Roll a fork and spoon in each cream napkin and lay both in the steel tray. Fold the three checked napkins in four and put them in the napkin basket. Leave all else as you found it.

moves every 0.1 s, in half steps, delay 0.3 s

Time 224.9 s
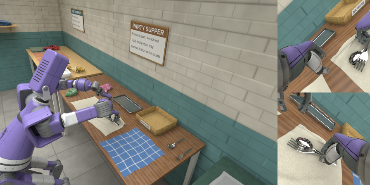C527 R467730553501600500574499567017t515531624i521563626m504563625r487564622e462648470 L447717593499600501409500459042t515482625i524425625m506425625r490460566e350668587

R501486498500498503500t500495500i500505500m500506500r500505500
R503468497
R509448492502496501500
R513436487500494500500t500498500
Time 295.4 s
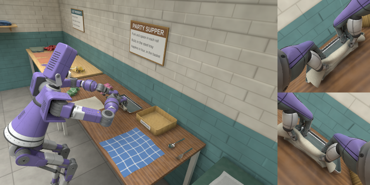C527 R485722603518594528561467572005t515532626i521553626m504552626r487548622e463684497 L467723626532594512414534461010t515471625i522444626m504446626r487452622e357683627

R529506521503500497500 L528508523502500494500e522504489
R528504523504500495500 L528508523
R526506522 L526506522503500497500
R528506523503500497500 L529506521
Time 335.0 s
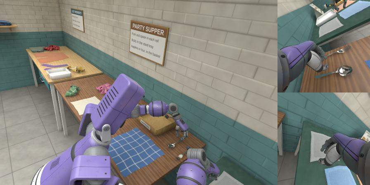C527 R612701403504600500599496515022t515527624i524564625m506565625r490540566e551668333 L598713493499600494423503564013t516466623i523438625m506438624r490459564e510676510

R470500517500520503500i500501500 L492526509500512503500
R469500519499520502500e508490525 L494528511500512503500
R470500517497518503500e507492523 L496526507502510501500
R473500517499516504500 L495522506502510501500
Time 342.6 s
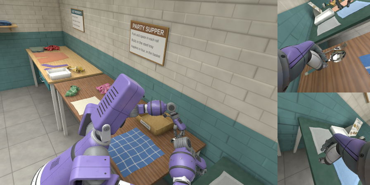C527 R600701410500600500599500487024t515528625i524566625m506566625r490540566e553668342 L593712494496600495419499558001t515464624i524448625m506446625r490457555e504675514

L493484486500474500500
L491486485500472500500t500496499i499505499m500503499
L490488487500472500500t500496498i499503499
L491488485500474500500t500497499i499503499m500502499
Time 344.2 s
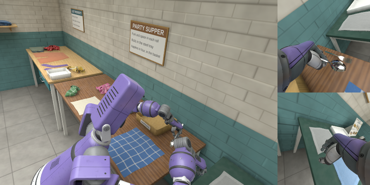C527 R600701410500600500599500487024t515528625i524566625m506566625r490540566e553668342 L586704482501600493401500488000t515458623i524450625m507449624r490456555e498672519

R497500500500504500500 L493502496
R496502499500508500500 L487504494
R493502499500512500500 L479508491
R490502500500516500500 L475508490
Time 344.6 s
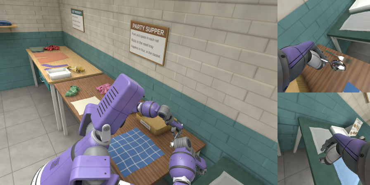C527 R600701410500600500599500487024t515528625i524566625m506566625r490540566e553668342 L586704482501600493401500486000t515458623i524450625m507449624r490456555e497673519

R489502501499518502500 L470510489
R489504501499520502500 L467510486
R492504501500520500500 L465512487
R492504504500520500500e505484517 L465514487
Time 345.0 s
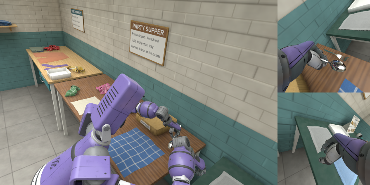C527 R598701410500600500597500477024t515528625i524566625m506566625r490540566e553668345 L581705480501600493401500486000t515458623i524450625m507449624r490456555e494673521

R493502505500520500500e504476514 L463512488
R495502503500520500500e504472514 L462514487
R496506505500520500500e505472519 L462514487
R496506505500520500500e503478518 L463514488
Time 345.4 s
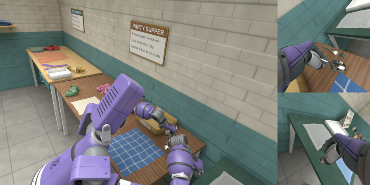C527 R596702411500600500593500464024t515528625i524566625m506566625r490540566e554666348 L574708477501600493401500486000t515458623i524450625m507449624r490456555e490674523

R496504505500520500500e504478524 L461514491
R496504505500520500500e502476520 L459514490
R496506505500520500500e502476523 L459514490
R496506505500520500500e500476518 L459514490
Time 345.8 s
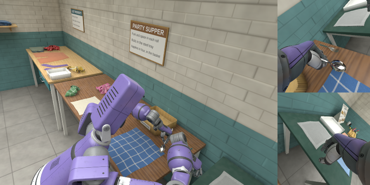C527 R595703411500600500587500450024t515528625i524566625m506566625r490540566e555661352 L566711475501600493401500486000t515458623i524450625m507449624r490456555e484674525

R496508505500520500500e501478524 L457516493
R496506505500520500500e499478520 L457514493
R496506505500518500500 L459514493
R497504503500516500500e501490521 L464514494
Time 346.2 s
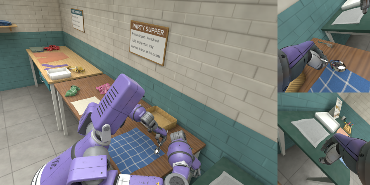C527 R595704412500600500578500438024t515528625i524566625m506566625r490540566e555656356 L557714473501600493401500486000t515458623i524450625m507449624r490456555e479674527

R497504503499512502500e499486514 L474512497
R499502502500508500500 L481508498
R500500500500504500500 L491502498
hold
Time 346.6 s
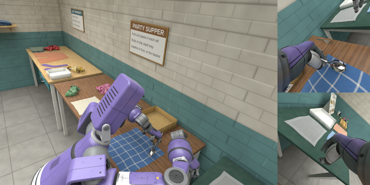C527 R594705413500600500570500428024t515528625i524566625m506567625r490540566e555654360 L549717471501600493401500486000t515458623i524450625m507449624r490456555e473673528

hold
B500500501
B500503508
B501508522
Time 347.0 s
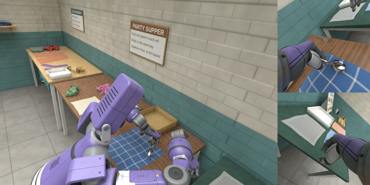C527 R594706413500600500568500427024t515528625i524566625m506566625r490540566e555653360 L548717471501600493401500486000t515458623i524450625m507449624r490456555e473673528

B501514538
B502519551
B502523563
L499500502 B502525571
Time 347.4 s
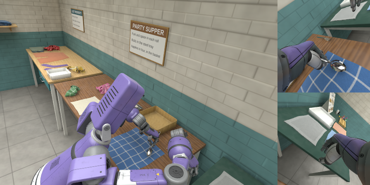C527 R593706421500600500571500429024t515528625i524566625m506567625r490540566e557653369 L545717477501600493402500482000t515458623i524450625m507449624r490456555e465673532

B501526573
B501526574
R499500502 B501524568
B502521560
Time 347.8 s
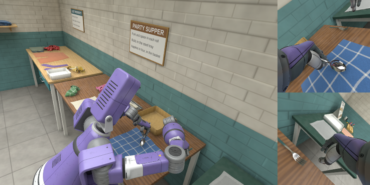C527 R586706457499600500583500444024t515528625i524566625m506567625r490540566e559653401 L528717503502600493406500465000t515458623i524450625m507449624r490456555e438673543

B502517549
B501512535
B500507519
hold
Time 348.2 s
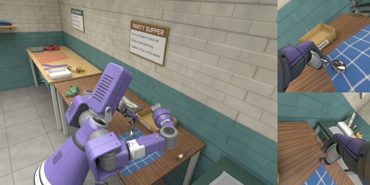C527 R571706493500600499592500461024t515528625i524566625m506567625r490540566e556653431 L505717526504600494415500447000t515458623i524450625m507449624r490456555e411673548

hold
hold
hold
hold
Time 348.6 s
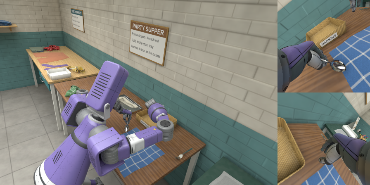C527 R565706501500600499594500465024t515528625i524566625m506567625r490540566e555653436 L498717531504600494418500443000t515458623i524450625m507449624r490456555e406673549

R512500495500504500500e501488496
R526500487500508500500e503480490
R538502482500510500500e503474490
R545504477499514502500e504478485
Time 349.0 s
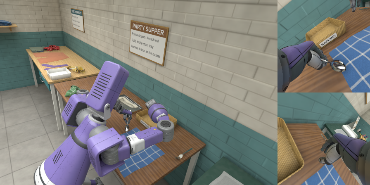C527 R566706501500600500594500465024t515528625i524566625m506567625r490540566e555653435 L499717531504600494418500443000t515458623i524450625m507449624r490456555e406673549

R553502473499516502500e506488487
R555508470497518500500e507504485
R555510470497518500500e506506489
R554512469498518499500
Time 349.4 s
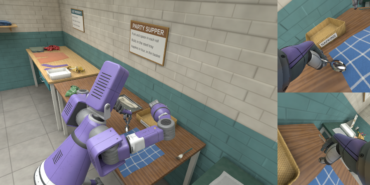C527 R574706496499600499590500457024t515528625i524566625m506567625r490540566e556649433 L499717531504600494418500443000t515458623i524450625m507449624r490456555e406673549

R551514469500518500500
R547514471500518500500
R547514471499518502500
R545516470497518500500
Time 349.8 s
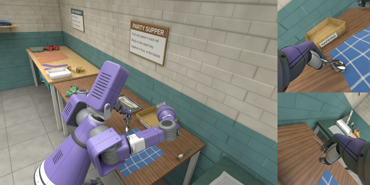C527 R586708490499600498584500446024t515528625i524566625m506567625r490540566e557650430 L499717531504600494418500443000t515458623i524450625m507449624r490456555e406673549

R542520470497516500500
R540524470498516499500
R540530470500516500500
R538536472500514500500
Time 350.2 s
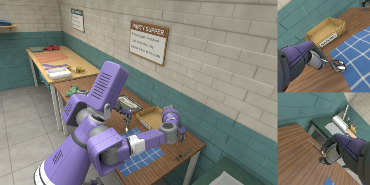C527 R595711484497600497576500435024t515528625i524566625m506567625r490540566e558653429 L499717531504600494418500443000t515458623i524450625m507449624r490456555e406673549

R533540475499512502500
R525536479499512502500
R518528484500508500500
R512518489498506499500
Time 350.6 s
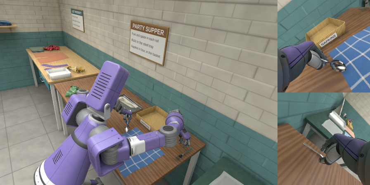C527 R603718478497600497569500427024t515528625i524566625m506567625r490540566e558658429 L499717531504600494418500443000t515458623i524450625m507449624r490456555e406673549

R508510494
hold
hold
hold
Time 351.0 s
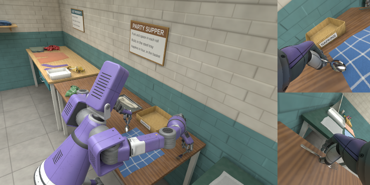C527 R607724474496600496564500423024t515528625i524566625m506567625r490540566e558661430 L499717531504600494418500443000t515458623i524450625m507449624r490456555e406673549

R500504500
R501508498
R501514498e499500502
R501516498
R501518498503500500500
